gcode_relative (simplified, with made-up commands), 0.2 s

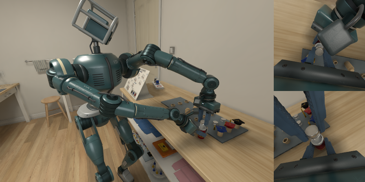R 571 262 36, 50 63 -60, 77 -64 -2, 33. L 571 263 103, 0 0 -100, -94 33 0, 26. Base. Camera 750 -343 484, -70 62 -34, 68 74 -5

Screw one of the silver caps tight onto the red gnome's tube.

T1 G91 G1 X0.0 Y0.0 Z2.5 A0.0 B0.0 C0.0 S23.6
T2 G91 G1 X0.0 Y-0.1 Z13.5 A0.0 B0.0 C0.0 S16.2
